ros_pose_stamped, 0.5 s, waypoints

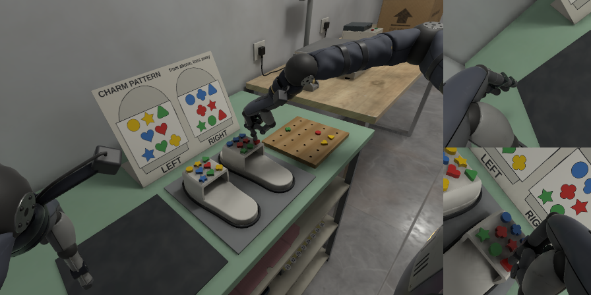R 552 -141 100, 0 0 -100, 93 36 0, 0, tips 21 44 80, 17 51 126, 6 44 74, -10 40 67, -23 38 60. L 482 356 175, 0 0 -100, -100 -2 0, 96, tips 15 12 123, 21 -103 125, 4 -106 126, -13 -107 121, -28 -104 102. Camera 158 303 491, 64 -50 -58, -67 -74 -10
right_pose: {position: {x: 0.5519, y: -0.1409, z: 0.1003}, orientation: {x: 0.565, y: 0.825, z: -0.001, w: 0.002}}
right_gripper: {position: 0.0000}
right_thumb: {thumb_x: 0.0213, thumb_y: 0.0441, thumb_z: 0.0802}
right_index: {index_x: 0.0167, index_y: 0.0510, index_z: 0.1255}
right_middle: {middle_x: 0.0057, middle_y: 0.0436, middle_z: 0.0742}
right_ring: {ring_x: -0.0097, ring_y: 0.0400, ring_z: 0.0666}
right_little: {little_x: -0.0225, little_y: 0.0385, little_z: 0.0599}
left_pose: {position: {x: 0.4817, y: 0.3557, z: 0.1749}, orientation: {x: 0.713, y: -0.702, z: 0.000, w: 0.001}}
left_gripper: {position: 0.0960}
left_thumb: {thumb_x: 0.0147, thumb_y: 0.0124, thumb_z: 0.1229}
left_index: {index_x: 0.0206, index_y: -0.1033, index_z: 0.1250}
left_middle: {middle_x: 0.0036, middle_y: -0.1064, middle_z: 0.1259}
left_ring: {ring_x: -0.0127, ring_y: -0.1070, ring_z: 0.1213}
left_little: {little_x: -0.0279, little_y: -0.1042, little_z: 0.1023}

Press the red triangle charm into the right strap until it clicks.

right_pose: {position: {x: 0.5519, y: -0.1421, z: 0.0766}, orientation: {x: 0.564, y: 0.826, z: -0.002, w: 0.002}}
right_thumb: {thumb_x: 0.0214, thumb_y: 0.0438, thumb_z: 0.0805}
right_index: {index_x: 0.0170, index_y: 0.0474, index_z: 0.1244}
right_middle: {middle_x: 0.0057, middle_y: 0.0436, middle_z: 0.0741}
right_ring: {ring_x: -0.0097, ring_y: 0.0400, ring_z: 0.0665}
left_pose: {position: {x: 0.4816, y: 0.3561, z: 0.1745}, orientation: {x: 0.713, y: -0.701, z: 0.000, w: 0.001}}
left_thumb: {thumb_x: 0.0145, thumb_y: 0.0117, thumb_z: 0.1226}
left_index: {index_x: 0.0207, index_y: -0.1046, index_z: 0.1247}
left_middle: {middle_x: 0.0037, middle_y: -0.1066, middle_z: 0.1258}
left_ring: {ring_x: -0.0126, ring_y: -0.1072, ring_z: 0.1212}
left_little: {little_x: -0.0278, little_y: -0.1043, little_z: 0.1022}
